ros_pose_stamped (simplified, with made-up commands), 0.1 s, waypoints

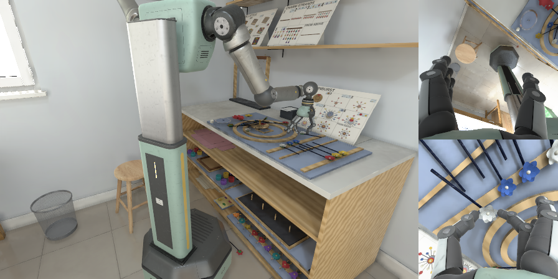R 467 -509 873, -7 0 -100, -52 85 4, 32, tips 0 -26 145, 23 87 140, 0 24 147, -23 90 139. L 410 329 1315, 0 0 -100, 0 -100 0, 126, tips 0 76 145, 23 -74 147, 0 -74 147, -23 -74 147. Base. Camera -782 -694 1308, 77 50 -38, 54 -84 -2
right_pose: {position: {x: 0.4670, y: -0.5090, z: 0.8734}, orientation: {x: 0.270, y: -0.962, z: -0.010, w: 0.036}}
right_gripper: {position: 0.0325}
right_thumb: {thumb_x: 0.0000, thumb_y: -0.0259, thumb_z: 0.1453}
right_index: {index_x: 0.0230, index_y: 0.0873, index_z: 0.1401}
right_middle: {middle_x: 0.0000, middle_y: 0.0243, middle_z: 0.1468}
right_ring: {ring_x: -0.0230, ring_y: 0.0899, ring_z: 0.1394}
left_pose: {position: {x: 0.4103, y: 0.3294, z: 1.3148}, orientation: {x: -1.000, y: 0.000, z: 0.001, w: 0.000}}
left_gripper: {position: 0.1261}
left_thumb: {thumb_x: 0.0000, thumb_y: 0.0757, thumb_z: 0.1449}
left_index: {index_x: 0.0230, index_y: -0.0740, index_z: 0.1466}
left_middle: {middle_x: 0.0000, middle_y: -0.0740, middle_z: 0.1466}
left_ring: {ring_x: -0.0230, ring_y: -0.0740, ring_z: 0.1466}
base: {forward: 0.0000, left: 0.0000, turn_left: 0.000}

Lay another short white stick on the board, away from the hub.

right_pose: {position: {x: 0.4563, y: -0.5182, z: 0.8594}, orientation: {x: 0.164, y: -0.986, z: -0.009, w: 0.038}}
right_gripper: {position: 0.0176}
right_thumb: {thumb_x: 0.0000, thumb_y: -0.0209, thumb_z: 0.1443}
right_index: {index_x: 0.0230, index_y: 0.0870, index_z: 0.1403}
right_middle: {middle_x: 0.0000, middle_y: 0.0171, middle_z: 0.1451}
right_ring: {ring_x: -0.0230, ring_y: 0.0930, ring_z: 0.1369}
left_pose: {position: {x: 0.4105, y: 0.3294, z: 1.3148}, orientation: {x: -1.000, y: -0.001, z: 0.000, w: 0.000}}
